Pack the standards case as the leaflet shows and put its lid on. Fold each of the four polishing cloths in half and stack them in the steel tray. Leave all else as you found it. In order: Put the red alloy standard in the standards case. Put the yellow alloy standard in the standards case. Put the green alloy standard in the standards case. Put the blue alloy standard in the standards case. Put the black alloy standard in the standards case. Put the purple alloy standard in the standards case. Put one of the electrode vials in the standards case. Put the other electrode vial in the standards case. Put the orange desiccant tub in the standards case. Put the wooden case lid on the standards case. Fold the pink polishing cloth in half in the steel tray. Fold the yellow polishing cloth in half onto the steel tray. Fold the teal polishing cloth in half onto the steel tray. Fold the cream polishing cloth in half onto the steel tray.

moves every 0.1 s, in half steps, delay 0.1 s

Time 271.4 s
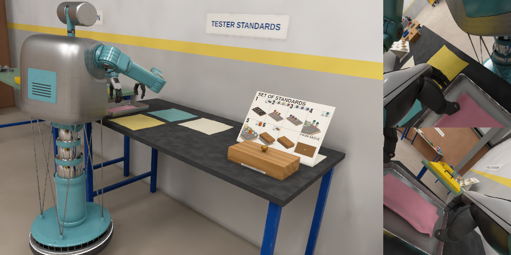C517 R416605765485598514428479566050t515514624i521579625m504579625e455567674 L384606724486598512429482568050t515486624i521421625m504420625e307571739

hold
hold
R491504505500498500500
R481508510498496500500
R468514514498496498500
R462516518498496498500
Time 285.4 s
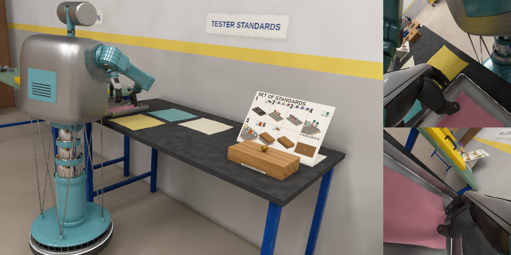C517 R406627778509599504446501584027t515526624i521570625m504567625e437568689 L384606724486598512429482568050t515486624i521421625m504420625e307571739

R495482507t500498500m500503500
R495482507t500492500i500506500m500508500
R497486506t500491500i500507500m500509500
R498492504m500507500
hold
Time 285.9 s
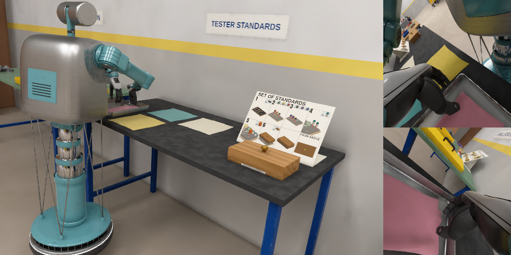C517 R405623780509599505446501584039t515520624i521574626m504574625e436566690 L384606724486598512429482568050t515486624i521421625m504420625e307571739

hold
hold
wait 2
R498490502t501495500i500504500m500504500
R496482502502498502500t501492500i500508500m500507500
R491482505507498507500i500507500
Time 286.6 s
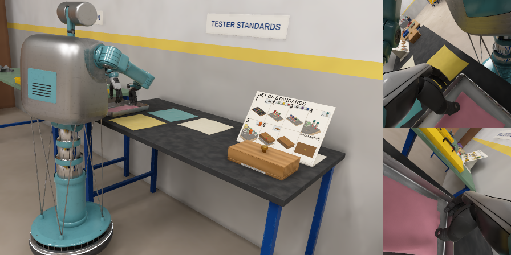C517 R404621780509599505446501584048t515515624i521579626m504579626e436566691 L384606724486598512429482568050t515486624i521421625m504420625e307571739

R485490506513498510500
R481494508517498510500t500498500
R479496510517498512500m500501500
R479496512517498512500
R479498510517496512500
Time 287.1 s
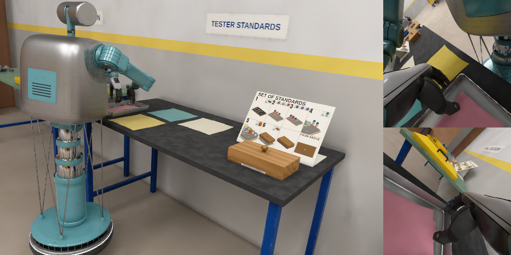C517 R399619782500598518445485582060t515509624i521584626m504584625e438568688 L384606724486598512429482568050t515486624i521421625m504420625e307571739

R479498510519496512500e501512490
R479498510519498512500e499514492
R479498510517498512500
R479500510517496512500
R479498512517496512500
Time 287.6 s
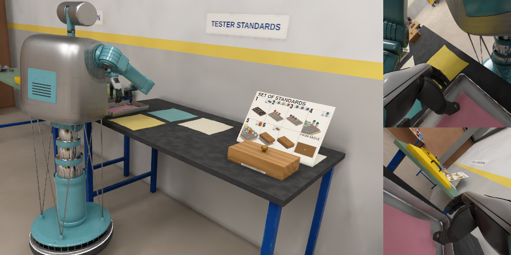C517 R393618786488594533445466576060t515509624i521584626m504584625e437573686 L384606724486598512429482568050t515486624i521421625m504420625e307571739

R477500509517498512500
R477508509517498510500
R479516512513498510500
R483516510509500507500
R487512507507500505500
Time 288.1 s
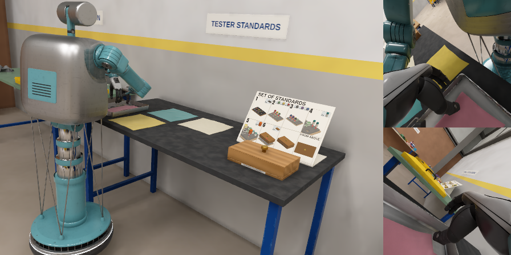C517 R387619789478586545448450569060t515509624i521584626m504584625e432578684 L384606724486598512429482568050t515486624i521421625m504420625e307571739

R492508503
hold
hold
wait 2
R500502500
R500506500
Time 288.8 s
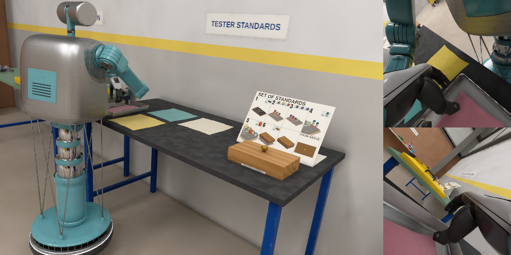C517 R385621790477585547448448568060t515509624i521584626m504584625e429579684 L384606724486598512429482568050t515486624i521421625m504420625e307571739

R500508500
R500510500
hold
R500504502
hold
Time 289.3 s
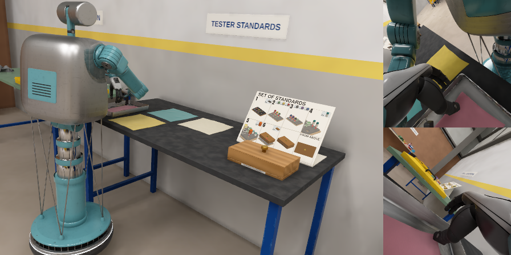C517 R385622790477585547448448568059t515510624i521584626m504584625e428580684 L384606724486598512429482568050t515486624i521421625m504420625e307571739

R500504500
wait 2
R502502498
R506502499t500498500
R508504499
R510502499
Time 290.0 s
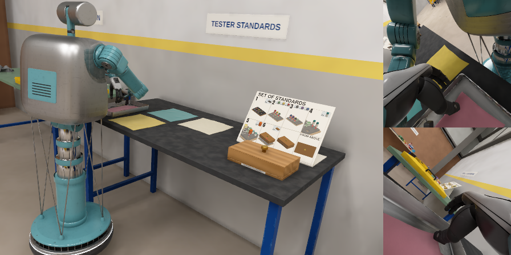C517 R386623790477585547448448568058t515511624i521584626m504584625e428580684 L384606724486598512429482568050t515486624i521421625m504420625e307571739

R510502499
R510502499t500497501
R508502499t500496501
R506502499
hold
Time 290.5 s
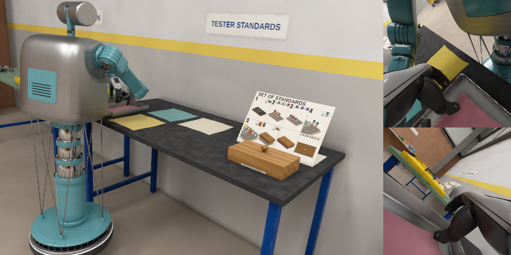C517 R388622790477585547448448568058t515511625i521584626m504584625e429580684 L384606724486598512429482568050t515486624i521421625m504420625e307571739

hold
Rt500495499
hold
Rt500494499
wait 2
R504504498
R506504499
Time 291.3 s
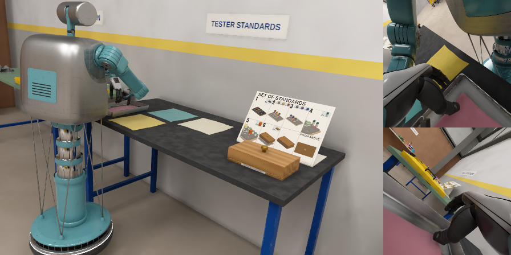C517 R388622790477585547448448568060t515509624i521584626m504584625e429580684 L384606724486598512429482568050t515486624i521421625m504420625e307571739

R510504497
R515504496
R517504496
R515504496t499496500
R510504497
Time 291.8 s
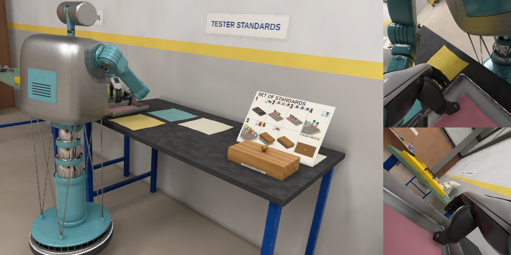C517 R392622789477585547448448568060t515509624i521584626m504584625e430580683 L384606724486598512429482568050t515486624i521421625m504420625e307571739

R508504497
hold
hold
hold
R502502498
R505502494
